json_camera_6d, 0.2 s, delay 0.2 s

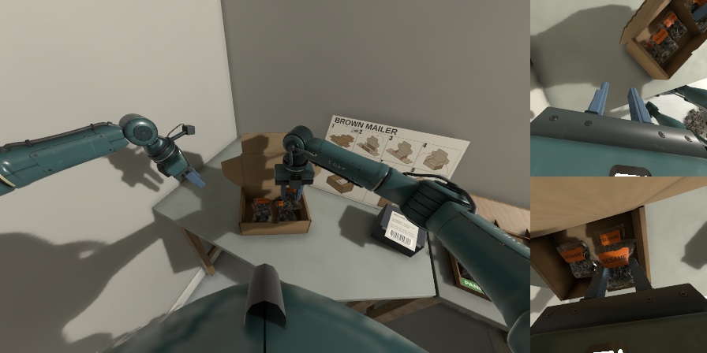R 85 64 586, 1 74 67, 100 -2 1, 39. L -209 10 552, 34 55 76, 56 54 -63, 35. Base. Head 0 43. Camera 560, 0 -73 -68
{"right": {"position": [0.085, 0.064, 0.586], "rotation": [-0.026, -0.671, 0.741, 1.000, -0.023, 0.015], "gripper": 0.039}, "left": {"position": [-0.209, 0.010, 0.552], "rotation": [0.757, -0.643, 0.119, 0.556, 0.537, -0.634], "gripper": 0.035}, "base": [0.000, 0.000, 0.000], "head": [-0.001, 0.750]}

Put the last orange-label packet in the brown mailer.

{"right": {"position": [0.069, 0.098, 0.625], "rotation": [-0.037, -0.677, 0.735, 0.999, -0.025, 0.027], "gripper": 0.038}, "left": {"position": [-0.209, 0.010, 0.551], "rotation": [0.757, -0.643, 0.118, 0.556, 0.537, -0.635], "gripper": 0.035}, "base": [0.000, 0.000, 0.000], "head": [-0.001, 0.749]}
